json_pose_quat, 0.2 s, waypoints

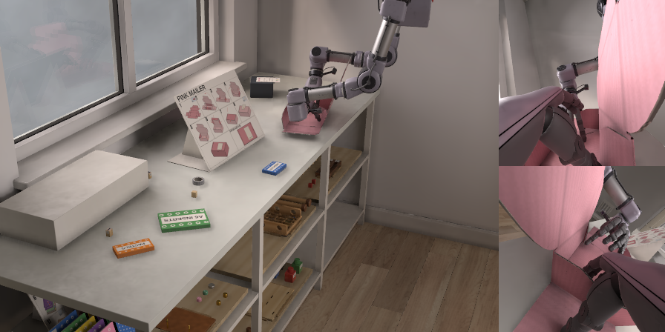R 364 -110 796, -3 1 -100, 0 100 1, 87, tips 16 -4 125, 25 94 126, 5 101 124, -16 100 121, -38 96 106. L 335 26 840, -32 -71 -63, -16 70 -70, 92, tips 14 7 124, 25 -101 125, 5 -101 125, -16 -101 122, -39 -99 105. Base. Camera -43 2796 1793, 22 -89 -41, -97 -24 1
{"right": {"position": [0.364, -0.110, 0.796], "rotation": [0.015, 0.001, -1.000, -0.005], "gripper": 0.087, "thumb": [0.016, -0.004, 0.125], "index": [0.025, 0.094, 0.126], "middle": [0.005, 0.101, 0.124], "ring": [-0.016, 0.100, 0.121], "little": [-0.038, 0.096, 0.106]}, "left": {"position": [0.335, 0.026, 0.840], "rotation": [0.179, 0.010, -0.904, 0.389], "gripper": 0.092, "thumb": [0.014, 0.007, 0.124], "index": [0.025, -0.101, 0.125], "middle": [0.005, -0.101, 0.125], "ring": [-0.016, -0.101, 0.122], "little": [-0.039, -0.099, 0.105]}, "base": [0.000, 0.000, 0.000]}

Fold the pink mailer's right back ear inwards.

{"right": {"position": [0.362, -0.109, 0.785], "rotation": [0.019, -0.001, -1.000, -0.005], "gripper": 0.072, "thumb": [0.015, 0.006, 0.126], "index": [0.025, 0.092, 0.126], "middle": [0.005, 0.096, 0.125], "little": [-0.039, 0.098, 0.105]}, "left": {"position": [0.349, 0.045, 0.844], "rotation": [0.121, 0.015, -0.914, 0.386], "gripper": 0.091, "thumb": [0.014, 0.006, 0.125], "index": [0.026, -0.101, 0.125]}}
